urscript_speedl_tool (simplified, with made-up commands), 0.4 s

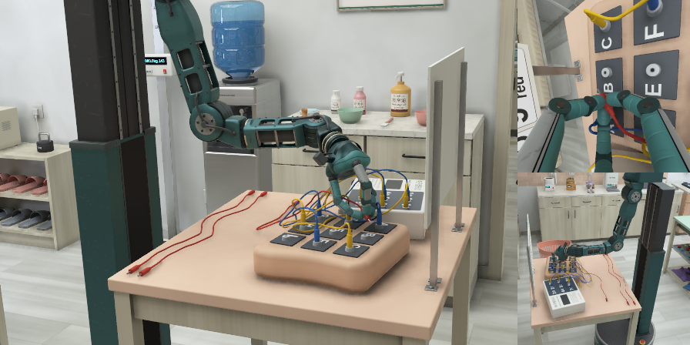R 209 439 1380, 27 80 -54, -25 60 76, 6, tips 0 -7 149, 11 6 151, -12 7 151. Base. Camera 552, -1 24 97, 100 4 0

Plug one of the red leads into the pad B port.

speedl(in_tool([0.000, -0.004, -0.003, 0.00, 0.00, 0.01]), a=5)
rq_move(255)
set_thumb([0.000, 0.000, 0.000])
set_index([-0.004, -0.001, -0.002])
set_middle([0.003, -0.001, -0.001])
set_base([0.000, 0.000, 0.000])
